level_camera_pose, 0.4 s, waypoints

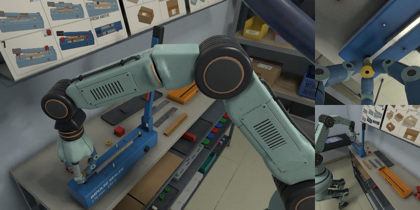R -208 545 444, 0 100 0, 95 0 -32, 16, tips 0 -17 146, 13 7 146, -13 7 146. Base. Camera 1489, 1 57 82, 100 -1 0
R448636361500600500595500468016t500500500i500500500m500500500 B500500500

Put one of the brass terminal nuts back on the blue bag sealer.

R448637361500600500594500467001t500507497i490495495m510495495
